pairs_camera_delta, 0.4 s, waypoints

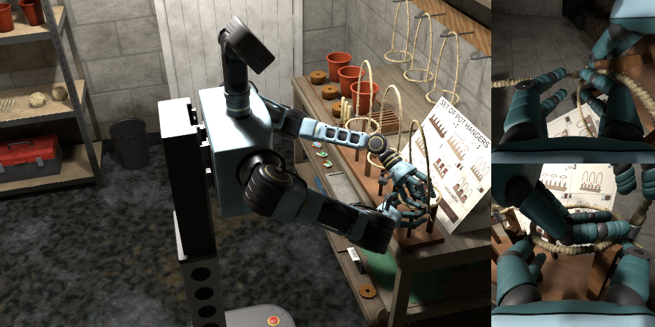R 523 136 1597, 86 -27 43, 51 47 -72, 90, tips 19 -53 131, 19 53 131, -19 52 131, -19 -52 131. L 540 109 1526, 55 76 -36, -19 53 83, 19, tips 18 18 131, 19 -18 131, -19 -18 131, -19 18 131. Base. Camera 1931, -7 -81 -59

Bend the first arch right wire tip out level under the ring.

R: position x=-2 y=+0 z=-1 rotation rx=-0.6 ry=-1.2 rz=-1.7 grip=-37 thumb thumb_x=+0 thumb_y=+16 thumb_z=+0 index index_x=+0 index_y=-25 index_z=+0 middle middle_x=+0 middle_y=-24 middle_z=+0 ring ring_x=+0 ring_y=+24 ring_z=+0 | L: position x=-3 y=-2 z=+3 rotation rx=-0.4 ry=-2.4 rz=-2.0 grip=+1 thumb thumb_x=+0 thumb_y=+1 thumb_z=+1 index index_x=+0 index_y=+0 index_z=+0 middle middle_x=+0 middle_y=-1 middle_z=+0 ring ring_x=+0 ring_y=+0 ring_z=+0 | base forward=+0 left=+0 turn_left=+0.0
